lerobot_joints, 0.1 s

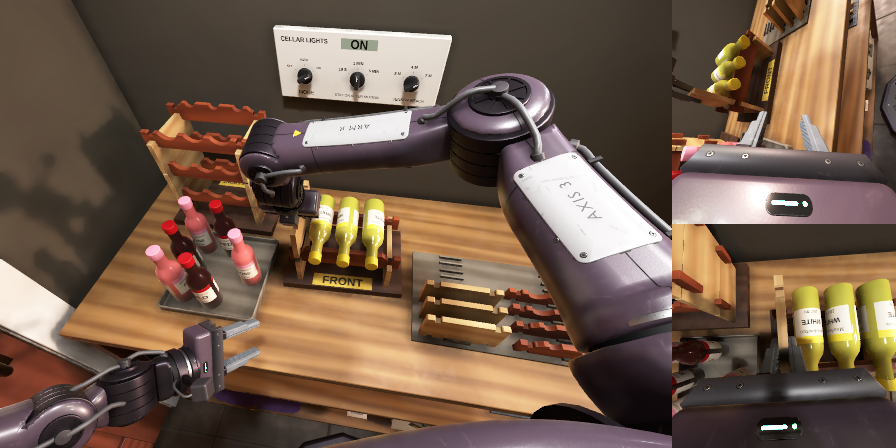R joints 94 7 -110 75 -71 -20 -2, 612 -33 193, 47 -16 -87, -32 -95 0, 11. L joints 66 72 -122 123 9 -2 -9, 373 98 123, 41 -74 -54, -68 16 -72, 47. Torso joints 818. Base. Head -12 50. Camera 131 -14 724, 62 -14 -77, -21 -98 0
{"right_j1.pos": 94.5, "right_j2.pos": 6.6, "right_j3.pos": -110.3, "right_j4.pos": 75.0, "right_j5.pos": -70.5, "right_j6.pos": -20.2, "right_j7.pos": -2.3, "right_grip.pos": 10, "left_j1.pos": 65.5, "left_j2.pos": 71.7, "left_j3.pos": -122.0, "left_j4.pos": 123.0, "left_j5.pos": 8.5, "left_j6.pos": -2.0, "left_j7.pos": -8.7, "left_grip.pos": 43, "t1.pos": 818.0, "forward.pos": 0.0, "left.pos": 0.0, "turn_left.pos": 0.0, "pan.pos": -12.1, "tilt.pos": 50.1}

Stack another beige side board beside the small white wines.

{"right_j1.pos": 93.7, "right_j2.pos": 6.3, "right_j3.pos": -110.7, "right_j4.pos": 74.5, "right_j5.pos": -69.8, "right_j6.pos": -20.7, "right_j7.pos": -2.5, "right_grip.pos": 0, "left_j1.pos": 65.5, "left_j2.pos": 71.7, "left_j3.pos": -122.0, "left_j4.pos": 123.0, "left_j5.pos": 8.6, "left_j6.pos": -2.0, "left_j7.pos": -8.7, "left_grip.pos": 43, "t1.pos": 818.1, "forward.pos": 0.1, "left.pos": 0.0, "turn_left.pos": 0.0, "pan.pos": -12.0, "tilt.pos": 50.1}
